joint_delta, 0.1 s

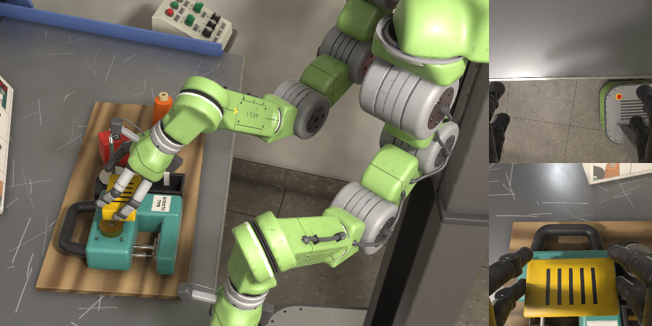R joints -49 15 42 68 112 120 -94, 547 160 141, 60 0 -80, 1 -100 2, 74, tips 18 -45 147, 18 45 146, -18 53 146, -18 -53 146. L joints 50 -33 79 79 120 159 151, 340 449 87, 20 0 -98, -8 -100 -1, 126, tips 18 74 147, 18 -74 147, -18 -74 147, -18 74 147. Torso joints 737. Base. Camera 339 1061 1008, -2 -75 -66, -100 -3 6

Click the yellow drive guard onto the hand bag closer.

R500541461471528457541501t500500500i500500500m500454492r500546492 L500499501500500501499500 B500500500
